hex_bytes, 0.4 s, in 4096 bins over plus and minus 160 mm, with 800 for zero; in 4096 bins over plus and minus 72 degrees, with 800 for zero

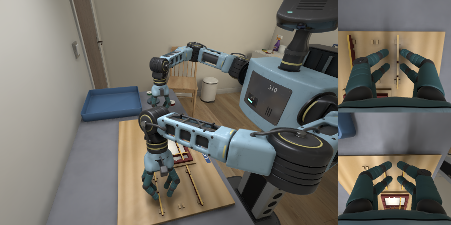R -36 448 717, 2 100 -8, 97 0 23, 9, tips 19 -13 131, 19 13 131, -19 13 131, -19 -13 131. L -16 468 289, 8 94 -33, -97 0 -23, 23, tips 19 19 131, 19 -20 131, -19 -18 131, -19 20 131. Base. Camera 518, 1 55 84, 100 -2 0

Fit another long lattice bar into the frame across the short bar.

800800800800800800EAB8008008008008008008008008008008008007CD832889800800800E7A8007AE8008008497FF80085C8008007B77FF800800800
